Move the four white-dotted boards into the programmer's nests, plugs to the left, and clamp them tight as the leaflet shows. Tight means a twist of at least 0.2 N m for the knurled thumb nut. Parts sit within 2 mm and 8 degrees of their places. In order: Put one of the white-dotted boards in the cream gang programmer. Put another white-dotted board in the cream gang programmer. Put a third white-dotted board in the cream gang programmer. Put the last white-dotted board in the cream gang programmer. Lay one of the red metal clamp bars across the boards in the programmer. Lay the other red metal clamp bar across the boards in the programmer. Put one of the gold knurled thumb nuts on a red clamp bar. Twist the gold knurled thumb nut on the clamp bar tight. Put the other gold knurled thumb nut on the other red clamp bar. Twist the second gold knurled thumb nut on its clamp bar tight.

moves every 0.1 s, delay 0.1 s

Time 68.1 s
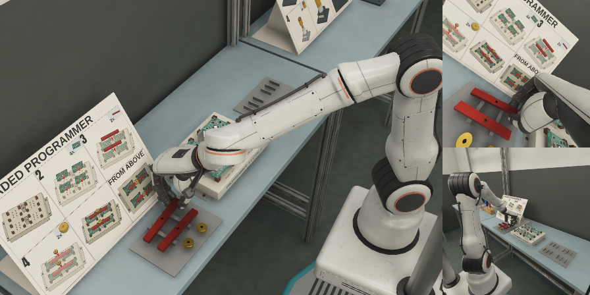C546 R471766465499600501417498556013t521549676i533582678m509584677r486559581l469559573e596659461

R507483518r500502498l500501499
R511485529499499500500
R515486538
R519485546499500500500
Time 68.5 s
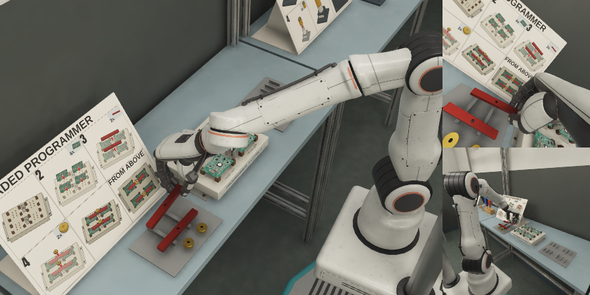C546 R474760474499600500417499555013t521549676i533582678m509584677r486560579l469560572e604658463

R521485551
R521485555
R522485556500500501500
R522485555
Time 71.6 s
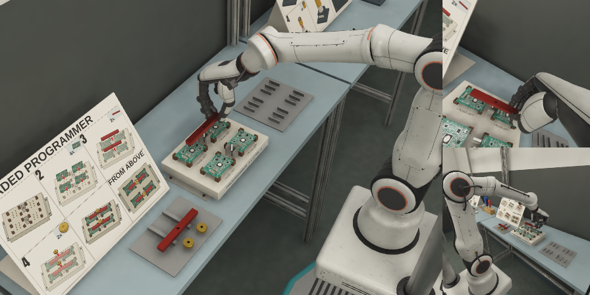C546 R496754531496600494423501564013t521548677i534581679m509584677r485561579l469560572e609658462

R501505500
R501505499
R501505499
R501499500i497490496
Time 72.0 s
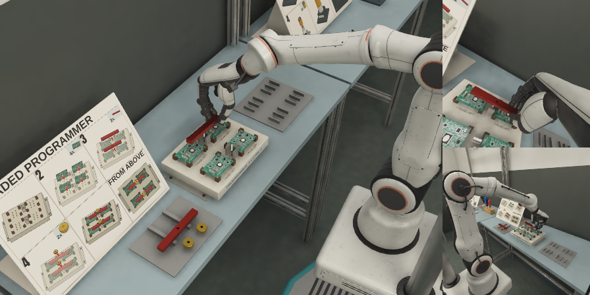C546 R496756531496600494423501564013t521549676i534581679m509584678r485561579l469560572e608658462

hold
hold
hold
hold
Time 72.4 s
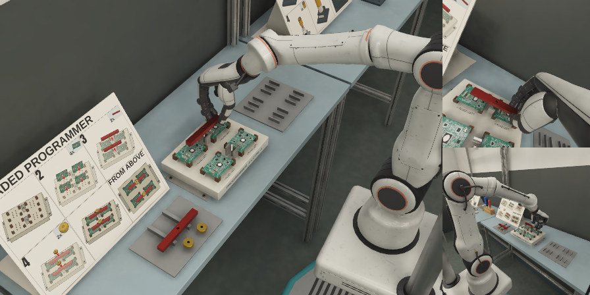C546 R496756531496600494423501564013t521548677i533581678m508583677r485561579l469560572e609658462

hold
R500496500
R500494499
R501492499
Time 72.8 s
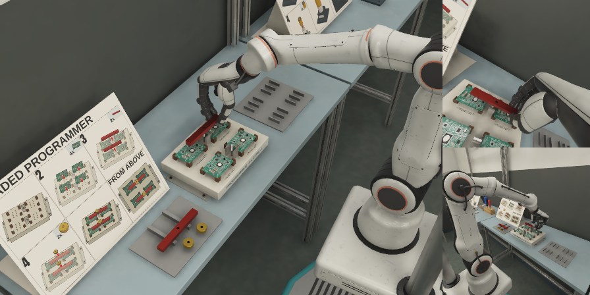C546 R496755531497600495423501564013t521548677i533581678m508583677r485561579l469560572e609658462

R501491500
R500491500
R500494500
hold
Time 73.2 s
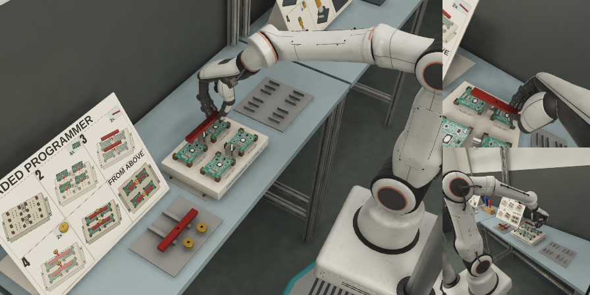C546 R496752531496600495423501564013t521548677i533581678m508583677r485561579l469560572e610658461

hold
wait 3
R501500500501500499500
R500502500502500497500t502515496m500496499
R500503500502500497500
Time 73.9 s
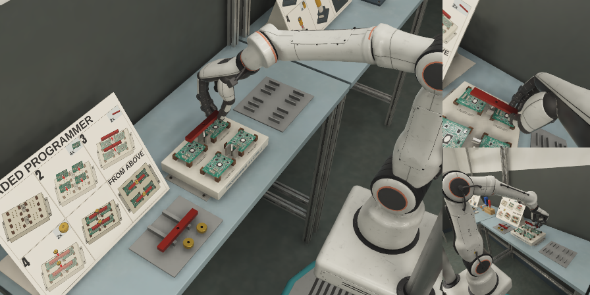C546 R496752531498600496423501564013t521548677i533581678m508583677r485561579l469560572e609658462

R500504500
R501504500
R501504500500500500500
R501504500
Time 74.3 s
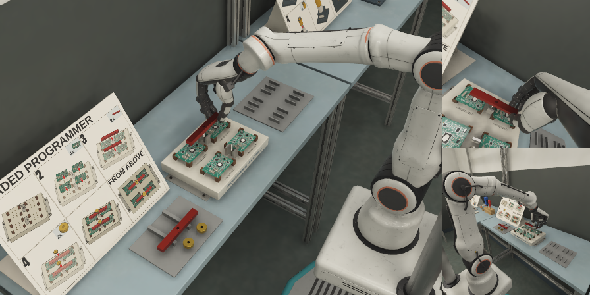C546 R496754531500600497423502564013t521548677i533581678m509584678r485561579l469560572e608658462

R501505500
R501505500
R500505500
R500504500
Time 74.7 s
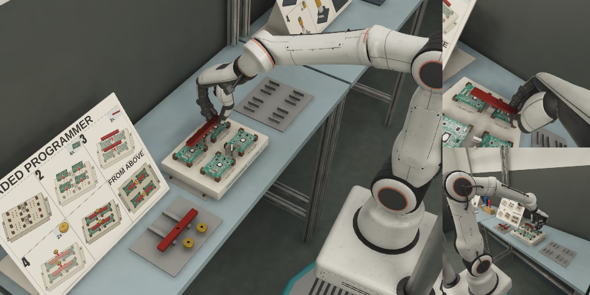C546 R496757531500600497423502564013t521548677i533581678m509584678r485561579l469560572e608658463

R501504500
R501503500
R501503500
R501503500
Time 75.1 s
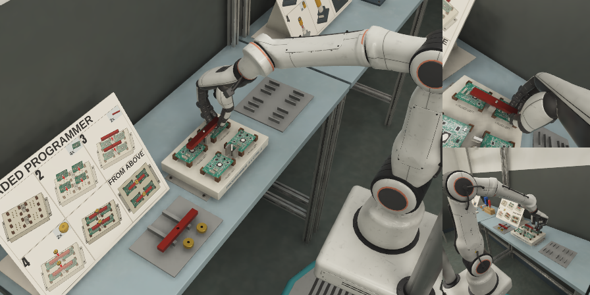C546 R496759531500600497423502564013t521548677i533581678m509584678r485561579l469560572e607658463

R501502500
R500501500
R500501500
R501501500
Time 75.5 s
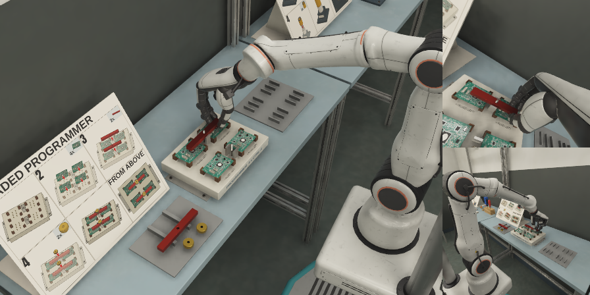C546 R496760531500600497423502564013t521548677i533581678m509584678r485561579l469560572e607658463

hold
R501499500
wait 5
Rt501508498i499495498m500497499
Rt501500500i500499500m500499500
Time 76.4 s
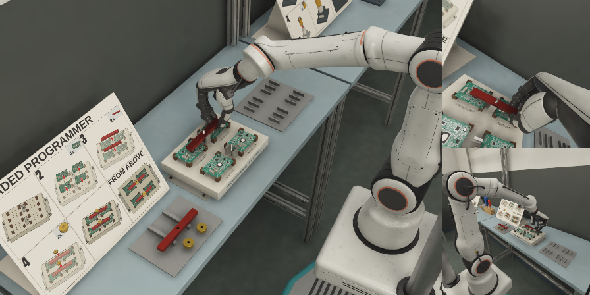C546 R496760531500600497423502564013t521548677i533581678m509584678r485561579l469560572e607658463

Rt500499500i500501500m500501500
Rt500499500i500502500m500502500
Rt500499500i500502500m500503500
Rt500498500i500503500m500503500
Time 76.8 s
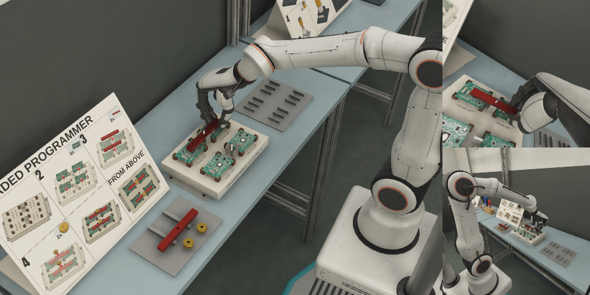C546 R496760531500600497423502564017t521546677i534583678m509585678r485561579l469560572e607658463

Rt500494500i500508500m500506500r500498505l501498504
Rt500495500l500498504
Rt500497500r500498510l501497508
Rr500498507l500499503
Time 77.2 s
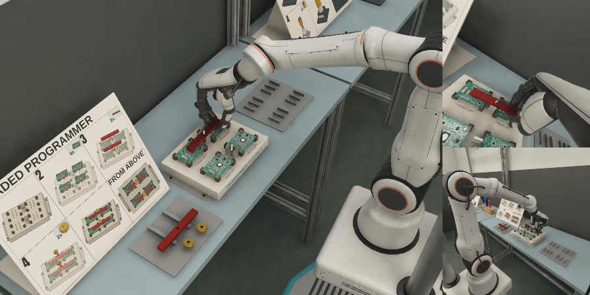C546 R496760531500600497423502564029t521541677i534591678m509591678r485559584l469558576e607658463

Rr500500505l502497505
Rr500500503l501498504
Rr500500503
hold
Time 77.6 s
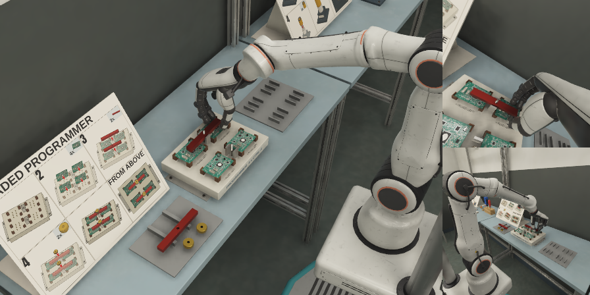C546 R496760531500600497423502564030t521541677i534592678m509592678r486558592l470555582e607658463

Rr500499502l501501502
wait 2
R501496500t501499499i500501499m500501500
R501492499
R500487497i500501500m500501500
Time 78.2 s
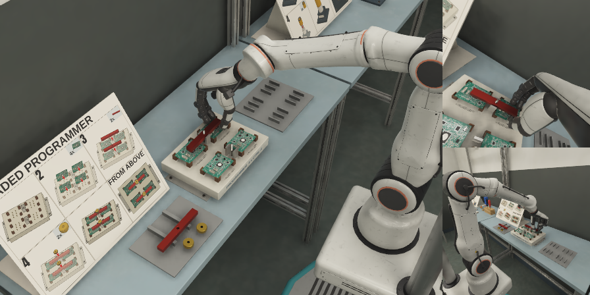C546 R496759531500600497423502564030t521540677i534592678m509592678r486557594l470555585e607658463

R499483494
R496482485
R494485475501499500500
R491491462
